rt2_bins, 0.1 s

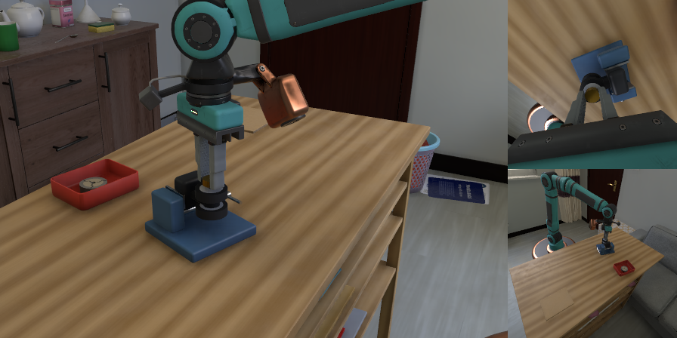R 694 117 891, 0 0 -100, 77 -64 0, 25. Camera 436 847 1246, 23 -88 -40, -97 -26 1

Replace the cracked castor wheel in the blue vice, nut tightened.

0 128 128 128 128 128 120 255
